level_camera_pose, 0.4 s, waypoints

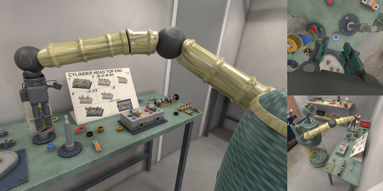R -368 316 514, 0 100 -1, 61 0 -79, 44. Base. Camera 456, 2 35 94, 100 -5 0
R408579379500600499561500421044 B500500500

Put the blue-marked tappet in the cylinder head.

R407605377499600499561500421044
